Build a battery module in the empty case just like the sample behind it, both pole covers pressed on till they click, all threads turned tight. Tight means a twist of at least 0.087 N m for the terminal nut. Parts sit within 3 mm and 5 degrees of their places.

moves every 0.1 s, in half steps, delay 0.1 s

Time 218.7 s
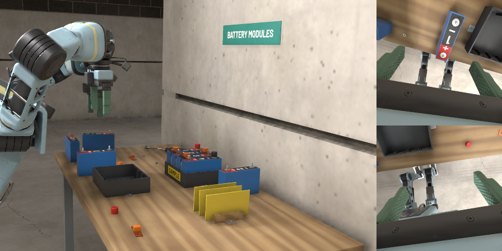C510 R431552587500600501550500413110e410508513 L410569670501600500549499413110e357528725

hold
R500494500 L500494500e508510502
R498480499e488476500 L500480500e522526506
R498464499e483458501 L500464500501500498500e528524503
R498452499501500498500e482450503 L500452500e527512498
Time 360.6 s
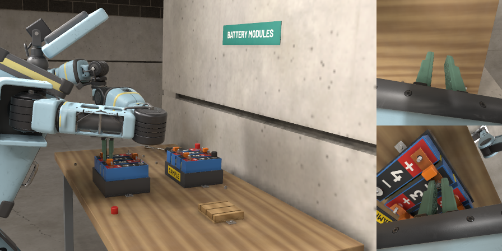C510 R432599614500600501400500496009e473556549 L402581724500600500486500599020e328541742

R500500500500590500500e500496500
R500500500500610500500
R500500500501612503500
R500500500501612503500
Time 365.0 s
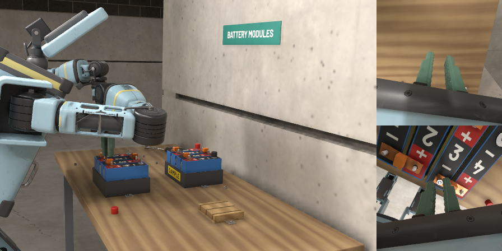C510 R432595614499600501596501472014e473556549 L402581724500600500486500599020e328541742

R500500500501386498500
R500500500500386500500
R500500500500388500500
R500500500501386498500
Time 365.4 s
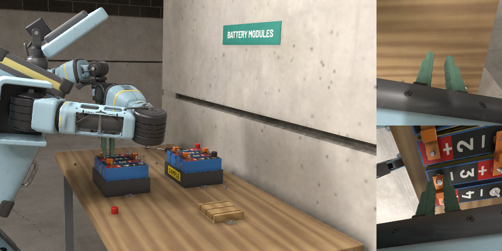C510 R432595614499600501584500554014e473556549 L402581724500600500486500599020e328541742

R500500500501386498500
R500498500501386498500
R500500500500388500500
R500500500500388500500e501496498
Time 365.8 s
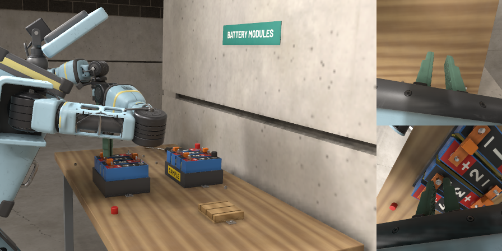C510 R432595614500600501515499599014e473557549 L402581724500600500486500599020e328541742

R500500500500386500500
R500500500501386498500e503474495
R500500500501386498500
R501500498500388500500e502488497
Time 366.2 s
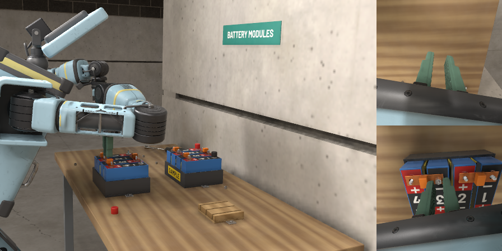C510 R432595614500600501435499576014e473555549 L402581724500600500486500599020e328541742

R500500500500386500500
R500500500500388500500
R499508502500416500500
R500524500500462500500
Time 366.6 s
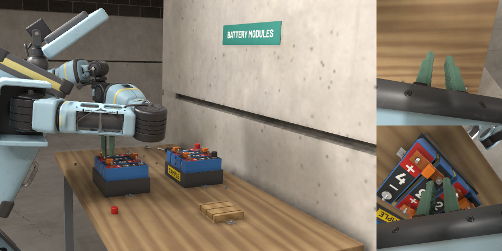C510 R432595613500600501400500504014e474554549 L402581724500600500486500599020e328541742

R500524500
hold
hold
R500500500502500501486
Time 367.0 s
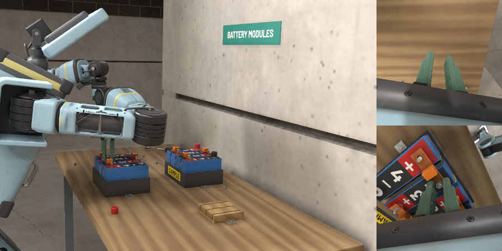C510 R432599614500600501400500495014e473557549 L402581724500600500486500599020e328541742

hold
hold
hold
hold
R500500500498530499500
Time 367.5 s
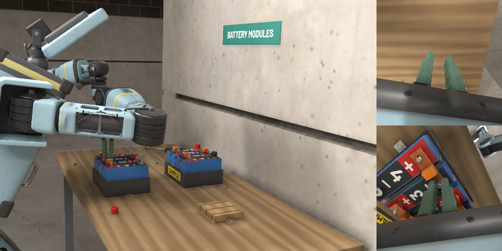C510 R432599614499600501400499495009e473557549 L402581724500600500486500599020e328541742

R500500500498576499500
R500500500500604500500e500496500
R500500500500612500500
R500500500499614502500
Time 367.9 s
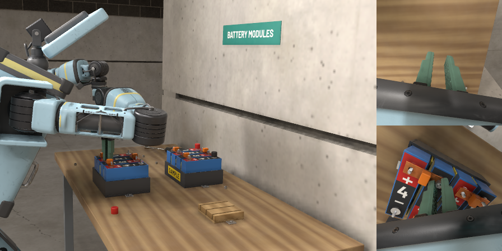C510 R432599614500600501414499551009e473557549 L402581724500600500486500599020e328541742

R497500501499614502500
R497500501500614500500
R497500501500612500500e500496500
R497500501501612503500
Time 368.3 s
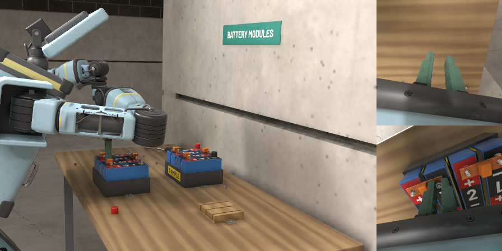C510 R432599613500600501483499599009e473557549 L402581724500600500486500599020e328541742

R497500501501614503500
R498500503499614502500
R498500503500614500500
R498500503502612501500e500498500
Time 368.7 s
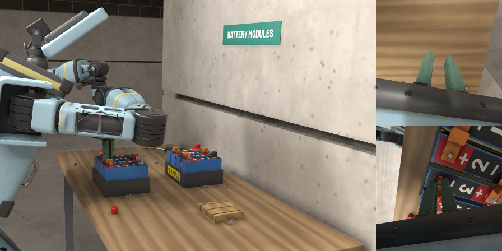C510 R432599613500600500563500578009e473557549 L402581724500600500486500599020e328541742

R498500503502614501500
R500500504502614501500
R500500504502614501500
R500500504502614501500
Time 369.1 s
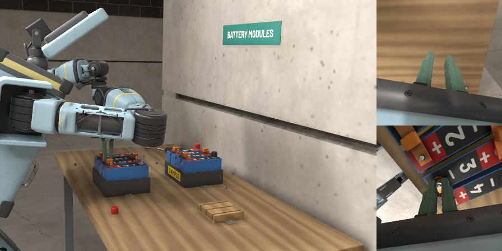C510 R432599613500600501600500503009e473557549 L402581724500600500486500599020e328541742

R500500504502612501500e500496500
R501500505500614500500
R501500505500614500500
R502500504503614499500
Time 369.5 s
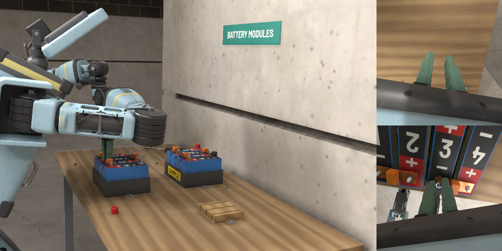C510 R432599613499600500568500426009e473557549 L402581724500600500486500599020e328541742

R502500504503614499500
R502500504500616500500
R502500504500614500500e500496500
R503500502501586498500
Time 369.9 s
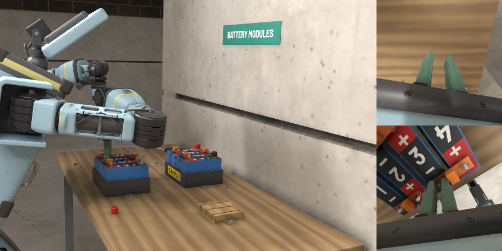C510 R432599613499600501489500401009e473558549 L402581724500600500486500599020e328541742

R503500502501540498500
hold
R501500503
R501500503502502501510
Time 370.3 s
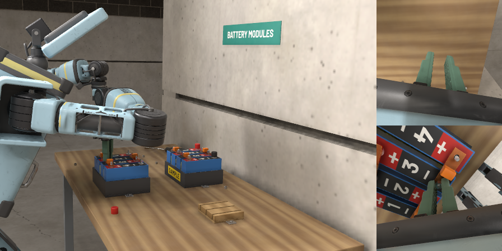C510 R432599613500600501462501407010e473557549 L402581724500600500486500599020e328541742

R501500503502500501503 L508504498500496500500
R502500501500500500500 L521510492500490500503
R500490500 L548522482500478500500
R502474501e502474504 L575536473500464500500
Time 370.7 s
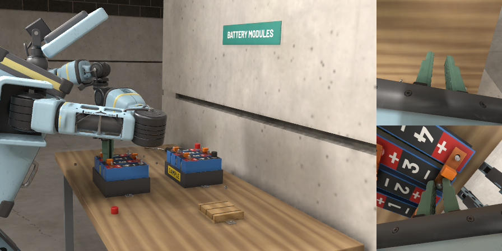C510 R432599613499600501462501408013e473558549 L406583723500600500480500598023e330541742

R504450498e504442498 L596550465500454500500
R508426491e502422485 L606556459500450500500
R518424471e497418458 L610558457500448500500
R530438446e494446429 L610560457501446498500
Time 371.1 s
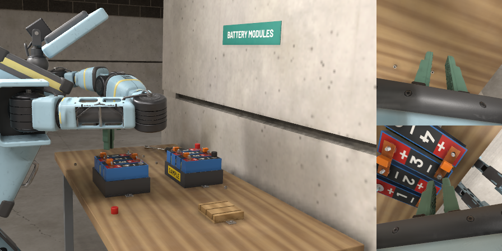C510 R433586612500600501462501407013e474547548 L427594716500600500448500586023e350541741

R545462422e488480399 L610560457501446498500
R557484406 L612556458501446498500
R563498396 L606548459501450498500
R561502395 L594540464500456500500
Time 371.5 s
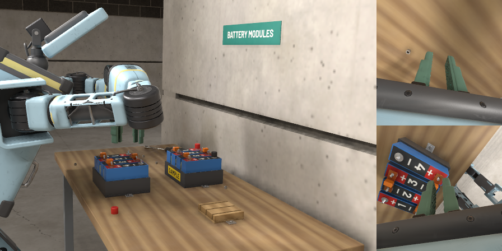C510 R444579595500600502462501407013e472540527 L451607707500600500419500558023e375544733

R560500396498500499500 L573528472500464500500
R560500396 L548518482501476498500
R562500397 L525508494501488498500
R562500397 L508502498
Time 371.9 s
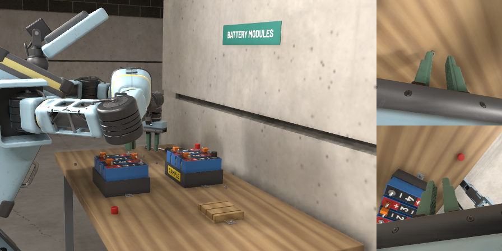C510 R458580572500600501462501407013e461544499 L465612702500600500407500538023e391548723

R557500401
R553500408
R542500430
R529500457
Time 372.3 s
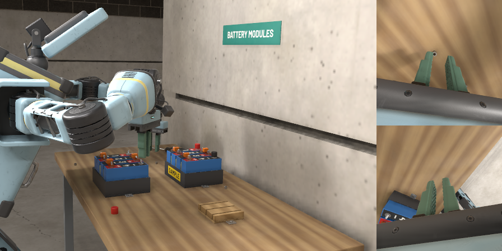C510 R471580551500600501462501408013e446546482 L465612702500600500407500537023e391548723

R515500479498500499500
R505500491
hold
hold
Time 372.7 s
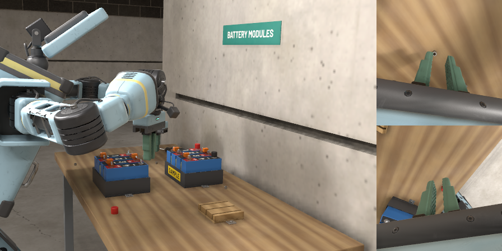C510 R474580547500600500462500407013e442546479 L465612702500600500407500537023e391548723

L502502501500496500500
L508516510500482500500
L514534515500468500500
L517550518500464500500
L514556515500470500500
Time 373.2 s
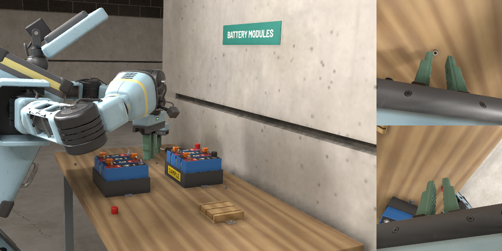C510 R474580547500600500462500407013e442546479 L467616704500600500403500525023e392550722

L506546509501482498500
L502528504
L500512500
L500504500
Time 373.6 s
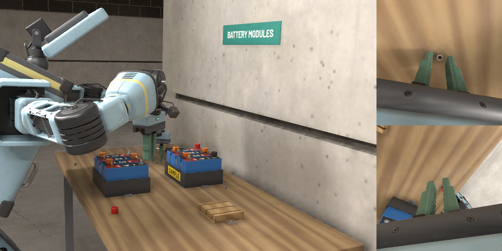C510 R474580547500600500462500407013e443546479 L469626706500600500401500510023e394555720

hold
hold
L499504497
L499506497499500502500
hold
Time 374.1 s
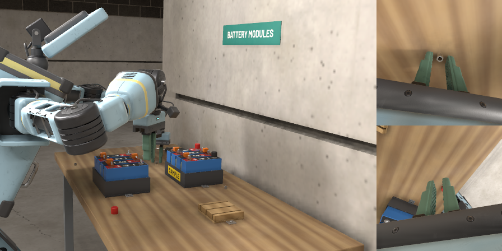C510 R474580547500600500462500407013e443546479 L469626706501600500401501511023e394556720

L500502500500500500477
hold
hold
hold
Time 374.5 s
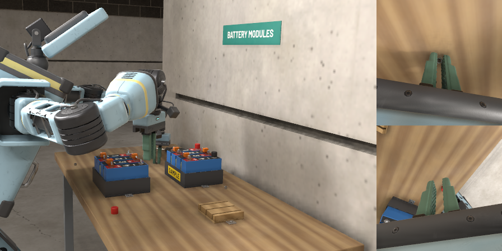C510 R474580547500600500462500407013e443546479 L469627705500600500401500511009e394556720

L499496497
L497480482
L494458459
R500500500 L488430423e507456497
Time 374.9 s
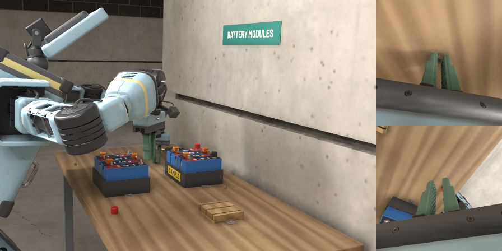C510 R474580547500600500462500407013e443546479 L468625704500600500401500510009e394555720

L481408393
L478398374
L477400367
L477414367501500503500
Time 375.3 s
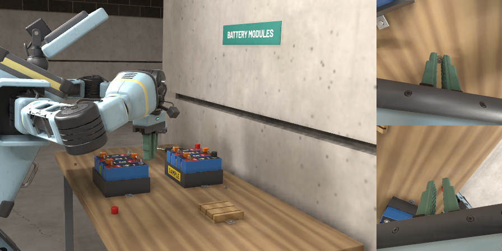C510 R474580547500600500462500407013e443546479 L465607682501600500401501510009e396545718

L476432369
L477460367500498500500
L478486370500498500500
L479498373
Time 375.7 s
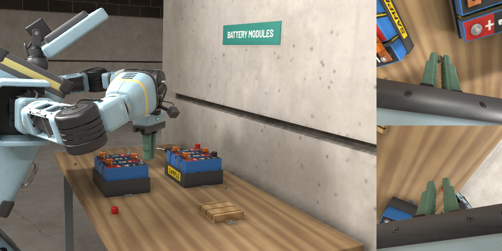C510 R474580547500600500462500407013e443546479 L461592653500600500400500510009e405537707

L480500378
L485504402
L489508433
L494518464
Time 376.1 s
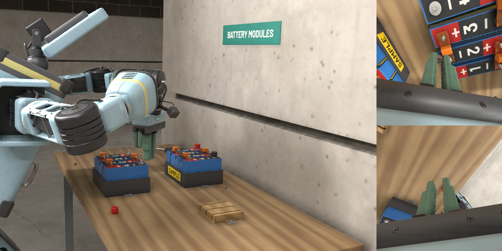C510 R474580547500600500462500407013e443546479 L457592627500600501400500510009e413536691

L498524487
L501518498
hold
hold
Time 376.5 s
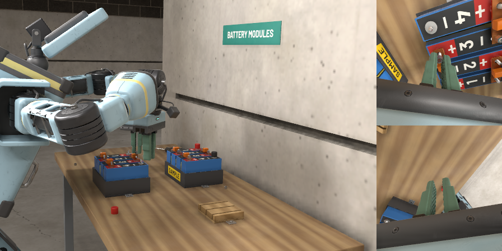C510 R474580547500600500462500407013e443546479 L456596622500600500400500509009e415538688

hold
L498506503500498500500
L497510505
L499510502
L500508500
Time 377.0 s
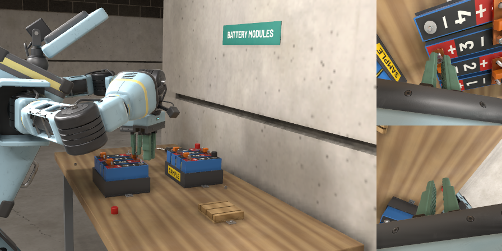C510 R474580547500600500462500407013e443546479 L456597623500600500400500509009e415539688

L503504499
L502502501
L501502503
L499504502
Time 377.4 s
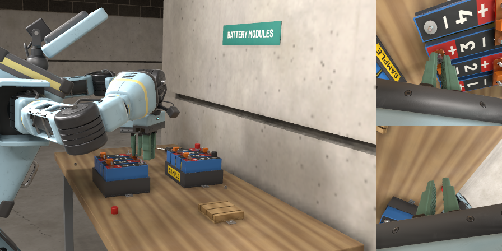C510 R474580547500600500462500407013e443546479 L456598623500600500400500509009e415539688

hold
L498502499
hold
L501502498
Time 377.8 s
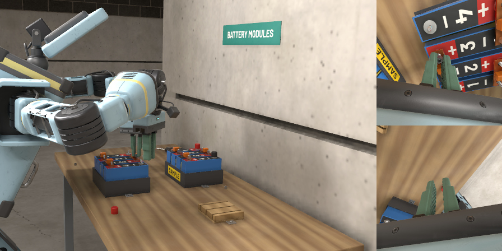C510 R474580547500600500462500407013e443546479 L456599623500600500400500509009e415539689

L503506499
L502508501
hold
hold
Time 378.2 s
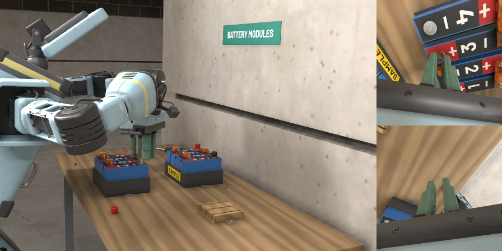C510 R474580547500600500462500407013e443546479 L456600623500600500400500509009e415540688

L500502500500548500500
L500504500500598500500e500500500
L500504500500614500500
L500504500500616500500
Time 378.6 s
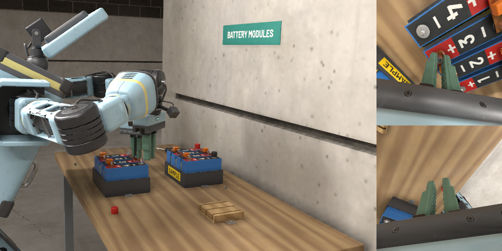C510 R474580547500600500462500407013e443546479 L456600623500600500410500543009e415540689

L500504500500616500500
L500504500500616500500
L500504500500616500500
L500504500499618502500
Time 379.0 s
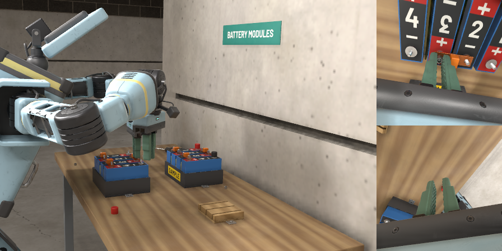C510 R474580547500600500462500407013e443547479 L456600623501600500474500597009e415541689

L500504500499618502500
L500502500500616500500
L500502500500616500500
L500502500499616502500e500500500
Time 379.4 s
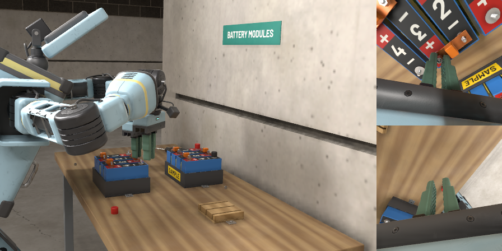C510 R474580547500600500462500407013e443547479 L456600623500600500557500582009e415543689

L500502500499618502500
L500502500500616500500
L500502500500616500500
L500502500499616502500
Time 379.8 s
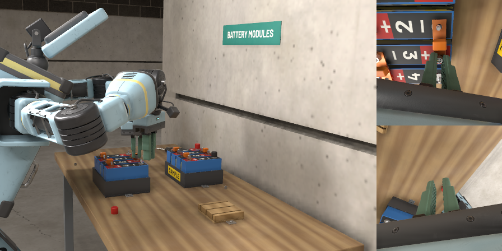C510 R474580547500600500462500407013e443547479 L456600623500600500600500508009e415544689

L500502500499616502500
L500502500500618500500
L500502500500616500500
L500502500499616502500e500498500
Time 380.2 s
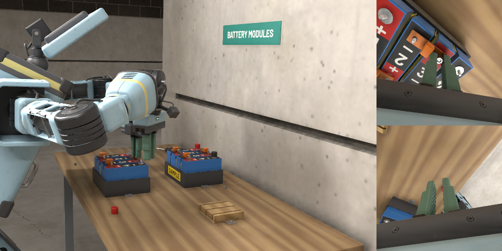C510 R474580547500600500462500407013e443547479 L456600623501600500570499429009e415545689

L500502500499616502500
L500502500500616500500
L500502500500616500500
L500502500500608500500
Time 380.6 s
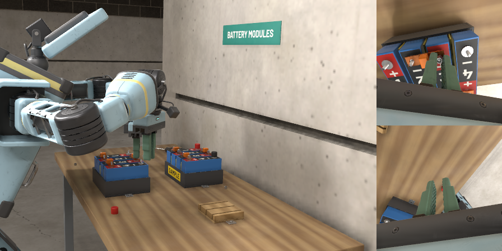C510 R474580547500600500462500407013e443547479 L456600623500600499490499400009e415545689

L500502500500568500500
hold
hold
L500502500502500501500
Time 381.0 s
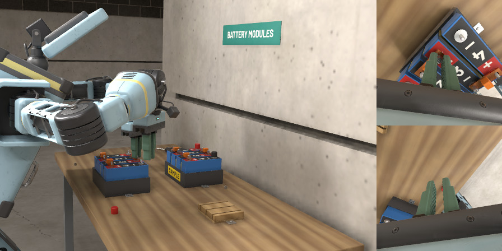C510 R474580547500600500462500407013e443547479 L456600623500600499442500418009e415546689

hold
hold
L500502500500500500510
L500502500500500500505
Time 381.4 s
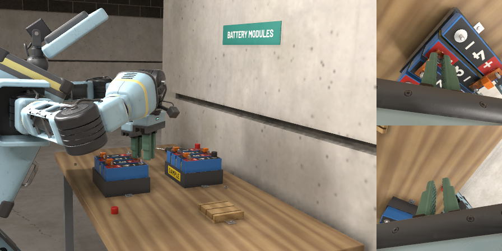C510 R474580547500600500462500407013e443547479 L456600623500600500442500419009e415546689

hold
hold
L500498500
L500486500
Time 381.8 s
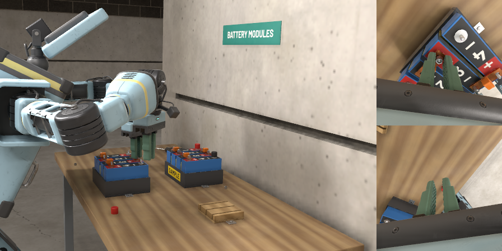C510 R474580547500600500462500407013e443547479 L456600623500600500442500419014e415546689

L500478500500492500500
L500484500500452500500
L500494500500410500500
L500498500500390500500
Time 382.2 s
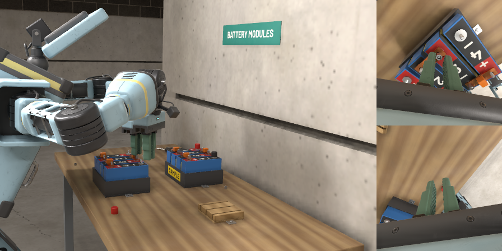C510 R474580547500600500462500407013e443547479 L456597623500600500455500411014e415544689

L502500501500388500500
L502500501500386500500e499492502
Re500494500 L500500500500386500500
L498500499501388498500
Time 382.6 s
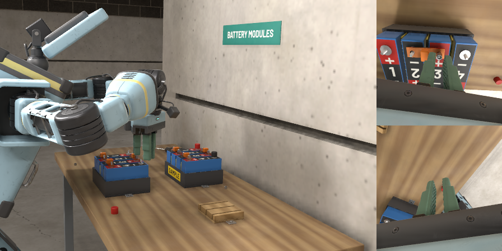C510 R474580547500600500462500407013e443547479 L456597623500600499536499407014e415543689

L500500500501388498500
L500502500500386500500
L500500500500388500500
L500500500500386500500
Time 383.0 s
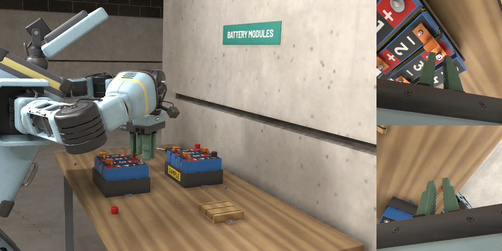C510 R474580547500600500462500407013e442546479 L456597623500600500594499466014e415541689

L500500500500386500500
L500500500500388500500
L500500500500388500500
L500500500500386500500
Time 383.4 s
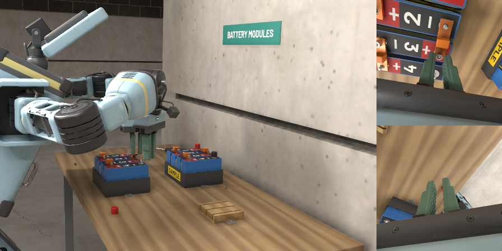C510 R474580547500600500462500407013e442546479 L456597623500600499587500549014e415541689

L500500500500388500500
L500500500502388501500e499484497
L500500500502386501500
L500500500501386498500
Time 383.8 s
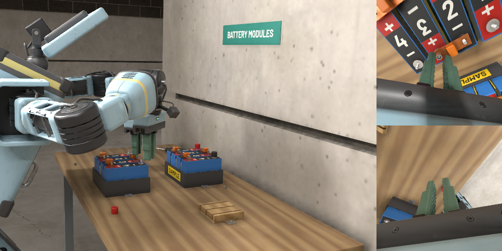C510 R474580547500600500462500407013e442546479 L456597623500600499521501598014e415539689

L500500500501384498500
L500500500500382500500
L500500500500382500500
L500500500500382500500
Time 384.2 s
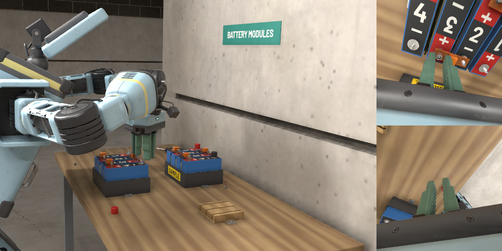C510 R474580547500600500462500407013e443546479 L456597623500600500438501579014e415536688

L500500500500382500500
L500502500502392501500
L500512500502436501500
L500520500500478500500
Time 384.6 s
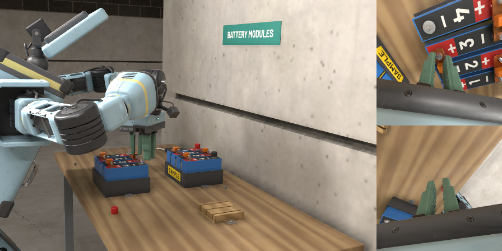C510 R474580547500600500462500407013e443546479 L456597623500600500400500505014e414534688

L500516500
hold
L500502500500500500500
hold
L500500500500500500486
